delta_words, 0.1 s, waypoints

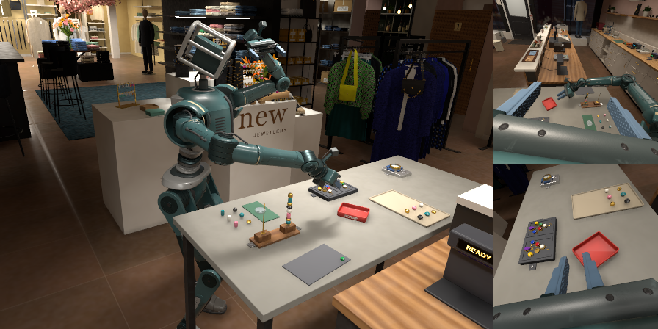R 352 561 1249, 63 60 49, 61 0 -79, 24. L 102 132 1568, 38 29 -88, -92 13 -36, 110. Base. Camera 697, 1 37 93, 100 -3 0

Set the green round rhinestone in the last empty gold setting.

R left 7 up 5 near 54 cw 1 L down 1 B500500500
